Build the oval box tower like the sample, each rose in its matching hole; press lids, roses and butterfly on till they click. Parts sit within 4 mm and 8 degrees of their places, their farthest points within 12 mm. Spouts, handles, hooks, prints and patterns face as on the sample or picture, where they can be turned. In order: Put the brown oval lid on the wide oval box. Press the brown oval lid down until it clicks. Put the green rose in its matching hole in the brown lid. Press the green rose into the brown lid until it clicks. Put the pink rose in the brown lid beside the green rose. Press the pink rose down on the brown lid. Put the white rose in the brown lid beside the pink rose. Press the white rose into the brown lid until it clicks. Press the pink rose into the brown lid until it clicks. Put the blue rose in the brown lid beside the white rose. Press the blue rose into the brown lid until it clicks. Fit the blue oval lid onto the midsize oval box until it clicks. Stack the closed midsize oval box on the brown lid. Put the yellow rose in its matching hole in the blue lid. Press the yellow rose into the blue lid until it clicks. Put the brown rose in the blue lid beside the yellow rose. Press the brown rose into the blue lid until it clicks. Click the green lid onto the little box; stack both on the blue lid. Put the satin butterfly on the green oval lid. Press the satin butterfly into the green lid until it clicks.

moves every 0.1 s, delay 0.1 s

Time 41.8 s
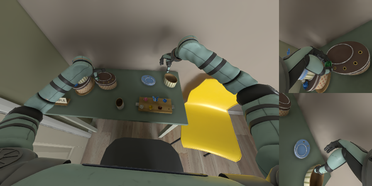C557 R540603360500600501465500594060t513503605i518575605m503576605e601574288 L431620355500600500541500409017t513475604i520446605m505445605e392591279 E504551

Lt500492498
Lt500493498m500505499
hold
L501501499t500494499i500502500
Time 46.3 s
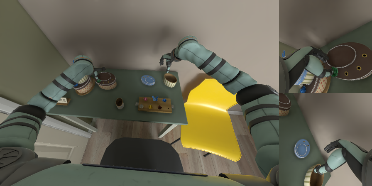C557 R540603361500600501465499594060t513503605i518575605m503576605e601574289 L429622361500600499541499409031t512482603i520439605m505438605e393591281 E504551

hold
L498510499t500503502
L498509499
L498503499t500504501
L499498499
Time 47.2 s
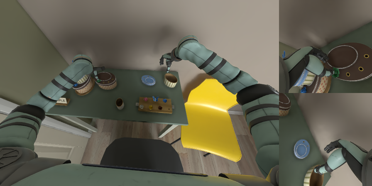C557 R540603360500600500465500594060t513503605i518575605m503576605e601574288 L429621360500600499541499409033t514484605i520439605m505438605e393591280 E504551

L500507498t498502500
L499509499
L499511499
L499513499
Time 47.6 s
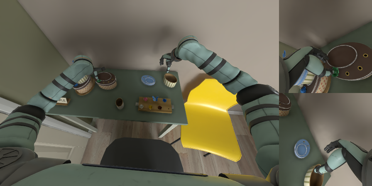C557 R540603361500600501465499594060t513503605i518575605m503576605e601574289 L429622360500600500541500409031t514483605i520439605m505438605e393591281 E504551

L498513499t498503501
Lt498503501
hold
Lt497504501
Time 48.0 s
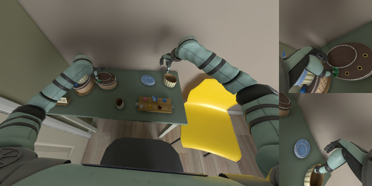C557 R540603361500600501465499594060t513503605i518575605m503576605e600574289 L429622361501600499541499409031t513483604i520439605m505438605e393591281 E504551

L498511498501500501500
L498502498
L499492498
L506483496
L515477492t500499500
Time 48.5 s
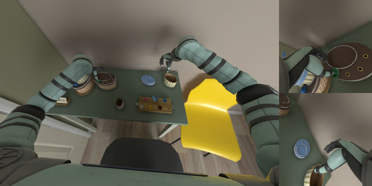C557 R540603361500600500465500594060t513503605i518575605m503576605e601574288 L429621360500600499541499409034t511485605i520439605m505438605e393591280 E504551

L525483487501503500500t502498499
L532493485500507500500t502497499
L537501484500511500500
L540505483500514500500
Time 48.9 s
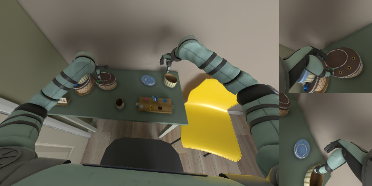C557 R540603360500600501465499594060t513503605i518575605m503576605e601574288 L439615355500600500537500407033t512484605i520439605m505438605e395591283 E504551

L544508481500514500500
L548509479500513500500
L549509478500513500500
L549509479500513500500
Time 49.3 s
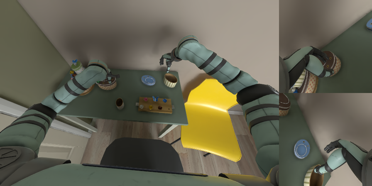C557 R540603360500600500465500594060t513503605i518575605m503576605e601574288 L458619347500600500517500401032t512483604i520439605m505438605e402596284 E504551

L549510479499512499500
L548510479499512499500e525509508
L548509479500513500500
L548510479500513500500
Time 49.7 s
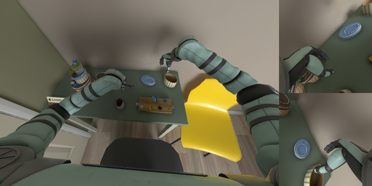C557 R540603360500600501465500594060t513503605i518575605m503576605e601574288 L479623338500600500498500400032t512483604i520439605m505438605e412601287 E504551

L548509479500513499500
L545508480500512499500
L537507483500511499500
L529507487500510499500
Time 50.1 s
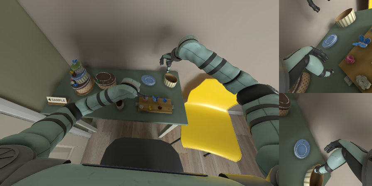C557 R540603360500600501465500594060t513503605i518575605m503576605e601574288 L500628329499600500479500402032t512483604i520439605m505438605e425605289 E504551

L521506490e513499504
L516506492499502500500
L509503495
hold
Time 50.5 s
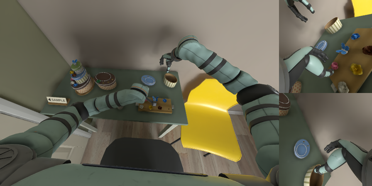C557 R540603360500600501465500594060t513503605i518575605m503576605e601574288 L511632324499600500470500405032t512483604i520439605m505438605e432606290 E504551

hold
hold
hold
hold
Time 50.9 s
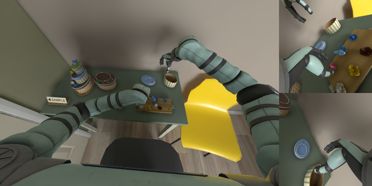C557 R540603360500600501465500594060t513503605i518575605m503576605e601574288 L511632324499600500469499405032t512483604i520439605m505438605e433606290 E504551

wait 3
L499499499
hold
L499499499
hold
hold
L499505500
L499511500501500499500
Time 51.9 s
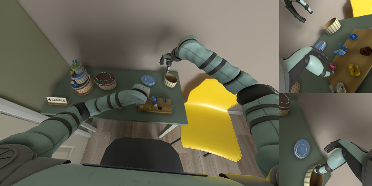C557 R540603360500600501465500594060t513503605i518575605m503576605e601574288 L511632324500600500469499405032t512483604i520439605m505438605e432606290 E504551

L499512500
L499510500
L499506499
hold
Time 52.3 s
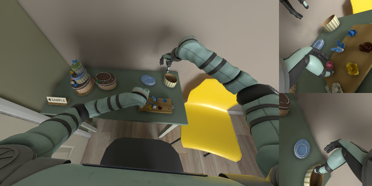C557 R540603360500600501465500594060t513503605i518575605m503576605e601574288 L511638324500600500469500405032t512483604i520439605m505438605e431607288 E504551

hold
L500498499t500498500i500501500m500503500
Lt500496500i500504500m500505500
hold
Lt500496500m500505500
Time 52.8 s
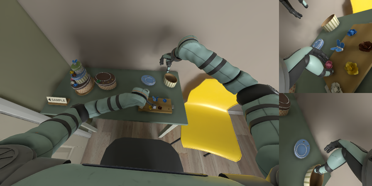C557 R540603360500600501465500594060t513503605i518575605m503576605e601574288 L511638324500600500469500405027t513481604i520441605m505442605e431607288 E504551

Lt500496500i500504500
hold
Lt500497499i500501500m500502499
Lt501491498i499503499m500505498
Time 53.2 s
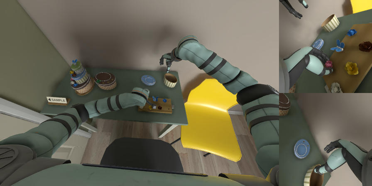C557 R540603360500600501465500594060t513503605i518575605m503576605e601574288 L511638324500600500469500405020t513478604i520445605m505445605e431607288 E504551

Lt501485495i499506498m500508497
Lt501485495i499507498
Lt501485495i499507498m500508497
Lt501486496i499508498
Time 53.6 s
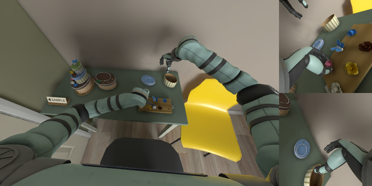C557 R540603360500600501465500594060t513503605i518575605m503576605e601574288 L511638324500600500469500405016t513475603i520445605m505446605e431607288 E504551

hold
Li499507498
hold
L500497499
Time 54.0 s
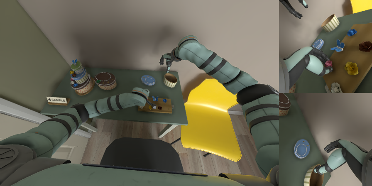C557 R540603360500600501465500594060t513503605i518575605m503576605e601574288 L511638324500600500469500405016t513475604i520446605m505447605e431607288 E504551

L500491499500499500500
L499484499t501487496i499506498m500507497
L496484500m500506498
L491488503
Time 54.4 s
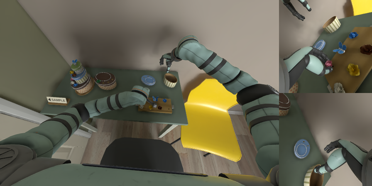C557 R540603360500600501465500594060t513503605i518575605m503576605e601574288 L511634324500600500470500405016t513475604i520446605m505447605e432607289 E504551

L480489507500499500500
L468488511500498500500m499507497e474491502
L459489513500497500500e467488500
L455489516500496500500e465487497
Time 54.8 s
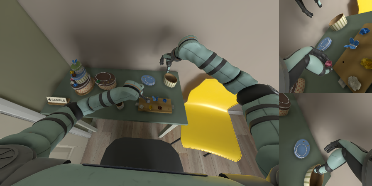C557 R540603360500600501465500594060t513503605i518575605m503576605e601574288 L500629328500600500472500404016t513475604i520446605m505447605e425604289 E504551

L454488517500495500500e465486495
L453488516500496501500
L454488516500496501500t500486496
L454488517500496500500i499507498
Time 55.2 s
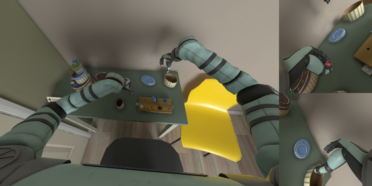C557 R540603360500600501465500594060t513503605i518575605m503576605e601574288 L480625336500600500478500402016t513475604i520446604m505447605e409599287 E504551

L454489516500496500500
L454489516500496501500
L454488516500496501500
L455489516500496500500
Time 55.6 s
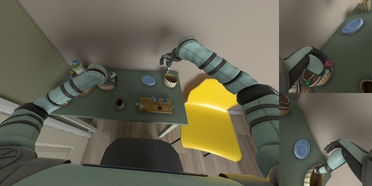C557 R540603360500600501465500594060t513503605i518575605m503576605e601574288 L460620344500600500484500401016t513475604i520446604m505447605e395591282 E504551

L457491516501496500500
L461495514501496501500
L473501509
L485506505
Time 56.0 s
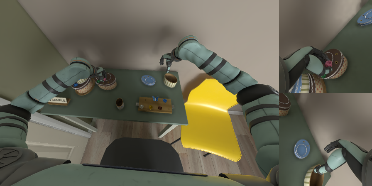C557 R540603360500600501465500594060t513503605i518575605m503576605e601574288 L442618351500600500490500401016t512475604i520446604m505447605e386584277 E504551

L493504502
hold
hold
Lt501487496i499506499m500506498
L501499499
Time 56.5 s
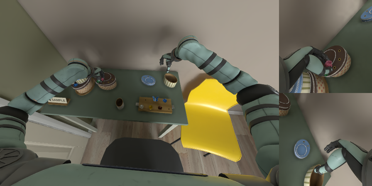C557 R540603360500600501465500594060t513503605i518575605m503576605e601574288 L439620352500600500490500401016t512475604i520446604m505447605e385584275 E504551

hold
Lt500488497
Lt500490497i499505498m501506498
Lt500491497m501505498
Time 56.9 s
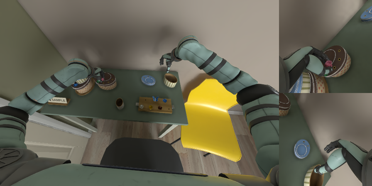C557 R540603360500600501465500594060t513503605i518575605m503576605e601574288 L439620352500600500490500401017t512475604i520445605m505446605e385584276 E504551

Lt500491498i499504499
hold
Lt501488497i499505499
L501498499
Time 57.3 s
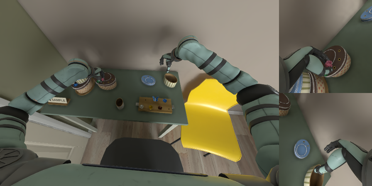C557 R540603360500600501465500594060t513503605i518575605m503576605e601574288 L439620352500600500490500401017t512476604i520445605m506446605e385584276 E504551

Lt501490497
L501498498t501491498i500504499
Lt501492498m499504499
Lt500493498i500503499
hold
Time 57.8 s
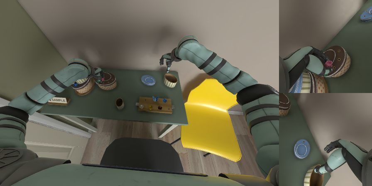C557 R540603360500600501465500594060t513503605i518575605m503576605e601574288 L440620352500600500490500401017t513476604i520445605m506446605e385584276 E504551

L500500499t500494498m500503499
L500504498
L500506497t501492498m500504498
L500506498t501490497i499504499m500505498
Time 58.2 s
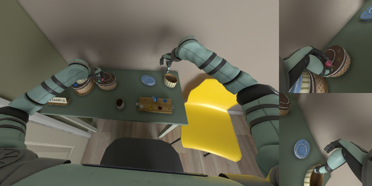C557 R540603360500600501465500594060t513503605i518575605m503576605e601574288 L439621352500600500490500401018t512476604i520445605m505446605e385585275 E504551

L500504499t501489497i499505499
Lt501488497m500506498
L501499499t501487497i499507498m500507498
hold
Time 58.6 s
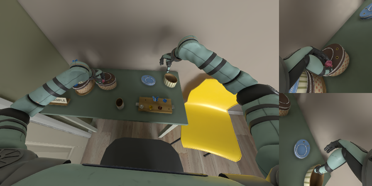C557 R540603360500600501465500594060t513503605i518575605m503576605e601574288 L439623352500600500490500401017t513475604i520445605m505446605e385586274 E504551

Lt501489497i499506498
Lt501490497i499505499m500505498
L500500499t501493498i499503499m500504498
L500504499t500494499m500503499
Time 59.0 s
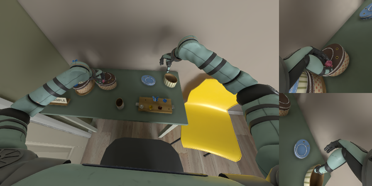C557 R540603360500600501465500594060t513503605i518575605m503576605e601574288 L439623352500600500490500401017t513476604i520446605m505447605e385586275 E504551

L500505499t500497500i500501500m500502500
Lt500499500i500501500m500500501
Lt500500499i500499500m500499500
Lt500501500i500498500m500498500
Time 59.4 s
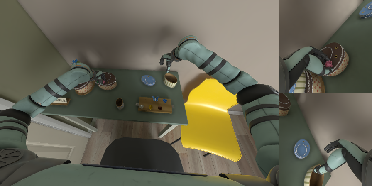C557 R540603360500600501465500594060t513503605i518575605m503576605e601574288 L439625352500600500490500401019t513477605i520445605m505446606e386587274 E504551

Lt500502500i500498500m500498500
Lt500503500i500497500m500497500
Lt500505500i500495500m500493500
Li500496500m500494499
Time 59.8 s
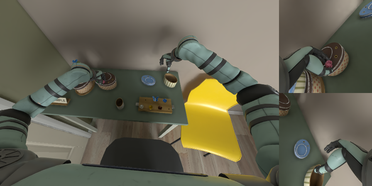C557 R540603360500600501465500594060t513503605i518575605m503576605e601574288 L439625352500600500490500401023t512479604i520443605m505444606e386587274 E504551

hold
hold
L501495499
L501489499
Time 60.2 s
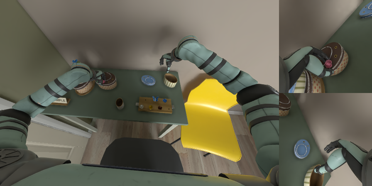C557 R540603360500600501465500594060t513503605i518575605m503576605e601574288 L439625352500600500490500401032t512483604i520439605m505438605e386587274 E504551

L500485499
L500482499
L501484502
L502490507
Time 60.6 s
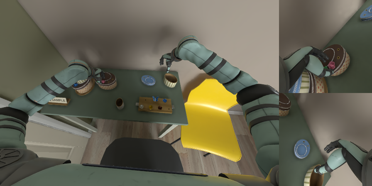C557 R540603360500600501465500594060t513503605i518575605m503576605e601574288 L439620352500600500490500401032t512483604i520439605m505438605e385584275 E504551

L502496511
L502501511
L502503508500500500500
L501505503
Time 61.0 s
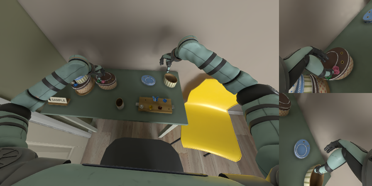C557 R540603360500600501465500594060t513503605i518575605m503576605e601574288 L440619356500600500490500401032t512483604i520439605m505438605e387584278 E504551

L500505500
L500505498
L500504498
L501504499
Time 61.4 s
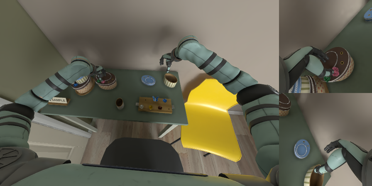C557 R540603360500600501465500594060t513503605i518575605m503576605e601574288 L440621357500600500490500401032t512483604i520439605m505438605e388585279 E504551

L501507500
L500508500
L499509500
L499509500t502497500
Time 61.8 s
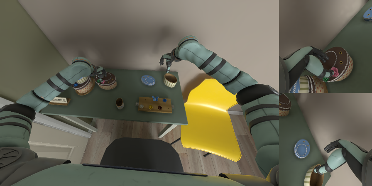C557 R540603361500600501465499594060t513503605i518575605m503576605e601574289 L440622358500600500490500401034t511485604i520439605m505438605e388586280 E504551

hold
hold
Lt503496500
Lt503495501
L497509500
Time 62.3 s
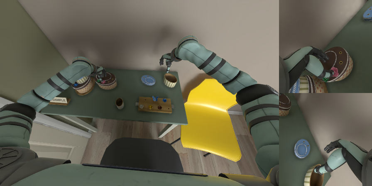C557 R540603361500600501465499594060t513503605i518575605m503576605e601574289 L440622358500600499490499401034t511485604i520439605m505438605e388586280 E504551

L497505500t504494501
L498499499
L500497499
hold
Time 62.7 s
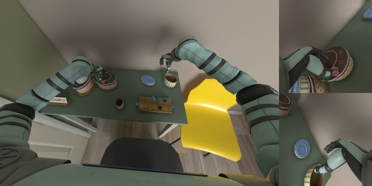C557 R540603361500600501465500594060t513503605i518575605m503576605e601574289 L440622358499600499490499401032t514483605i520439605m505438605e388585280 E504551

L500501498
L500504498t500499499
L500506499t499499499
L500508500t499500499
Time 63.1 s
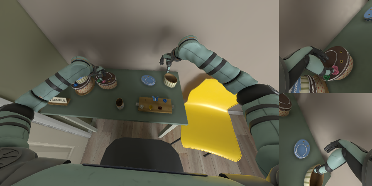C557 R540603360500600501465499594060t513503605i518575605m503576605e601574288 L440622358500600500490500401030t515481605i520439605m505438605e388585279 E504551

L499509500
L498511500t499499500
L498512500t499499501
hold
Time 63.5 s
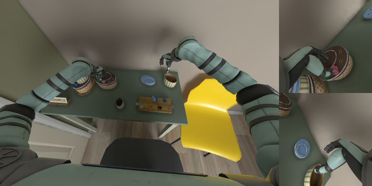C557 R540603361500600501465499594060t513503605i518575605m503576605e601574289 L439622358500600500490500401031t513482604i520439605m505438605e388586280 E504551

L499509500t500500501
hold
Lt501501501
hold
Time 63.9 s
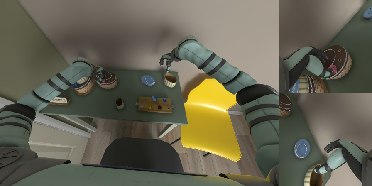C557 R540603361500600501465499594060t513503605i518575605m503576605e601574289 L439623358500600499490499401031t512482604i520439605m505438605e388586280 E504551

hold
L499511500
hold
Lt502501502
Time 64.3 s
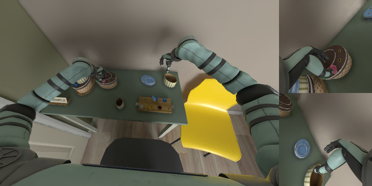C557 R540603361500600501465499594060t513503605i518575605m503576605e601574289 L440623359500600499490499401031t512482604i520439605m505438605e388586280 E504551

L498511499
hold
hold
Lt503502501
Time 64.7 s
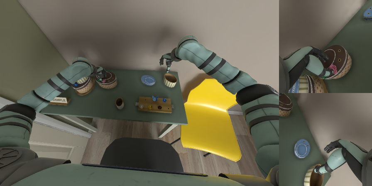C557 R540603361500600501465499594060t513503605i518575605m503576605e601574289 L439623359500600499490499401031t512482605i520439605m505438605e388586280 E504551

L499507500
L499497499t503503501
L500492498
L504490495
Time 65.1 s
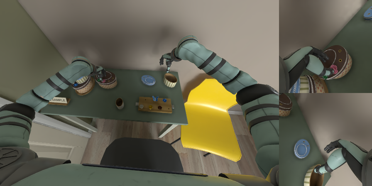C557 R540603361500600500465500594060t513503605i518575605m503576605e601574288 L440622358500600499490499401031t514482605i520439605m505438605e388585279 E504551

L512492490501501500500t501502500
L520496484501504500500t499500499
L529501479500507500500t498499499
L536505475500511500500
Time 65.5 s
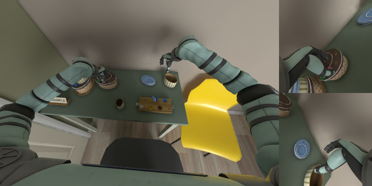C557 R540603360500600501465500594060t513503605i518575605m503576605e601574288 L446620353500600500486500401033t514484605i520439605m505438605e388585279 E504551

L540506472500514500500
L543507469500514499500
L544507468500512499500
L545507467499512500500
